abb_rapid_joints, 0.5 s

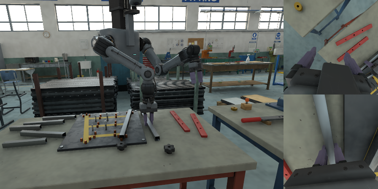R joints 86 35 -120 75 -58 5 -12, 545 -296 4, 0 0 -100, -59 -81 0, 25. L joints 44 -11 -10 75 -2 -106 16, 658 76 208, 24 -7 -97, -1 -100 7, 94. Torso joints 491. Base. Camera 1127 -973 409, -66 71 -25, 73 68 -2
T_ROB_R: MoveAbsJ [86.1,35.2,-119.8,74.9,-58.0,4.7,-12.2], vmax, fine, tool0;
T_ROB_R: g_MoveTo 24.7;
T_ROB_L: MoveAbsJ [44.1,-11.2,-10.0,75.1,-1.8,-106.1,16.5], vmax, fine, tool0;
T_ROB_L: g_MoveTo 94.0;
Set_torso [491.0];
Set_base [0.0,0.0,0.0];

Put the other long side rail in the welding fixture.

T_ROB_R: MoveAbsJ [89.9,37.4,-118.5,78.9,-61.7,4.9,-11.3], vmax, fine, tool0;
T_ROB_R: g_MoveTo 0.0;
Set_base [0.1,0.0,0.0];
